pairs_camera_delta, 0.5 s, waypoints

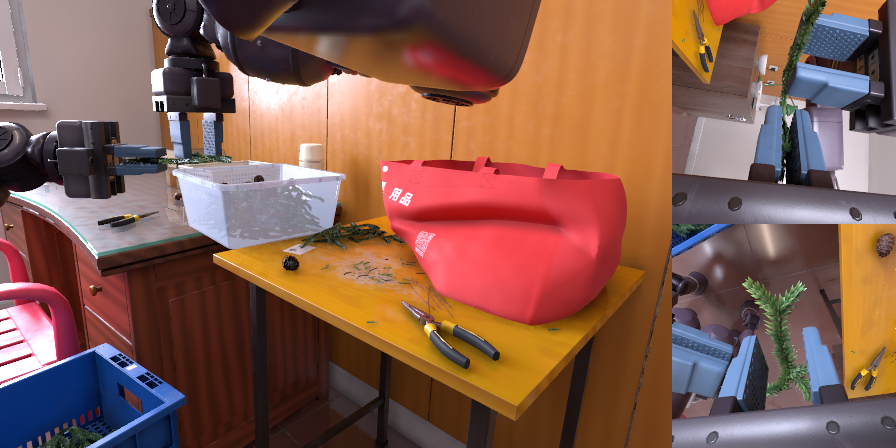R -193 -104 581, -2 97 25, 76 -15 64, 32. L -237 -83 538, 100 1 5, 2 -97 -24, 8. Camera 266, 2 -97 -24

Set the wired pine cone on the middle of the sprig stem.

R: position x=+18 y=-40 z=-31 rotation rx=-0.1 ry=+0.2 rz=+0.2 | L: position x=+0 y=+0 z=+0 grip=-1
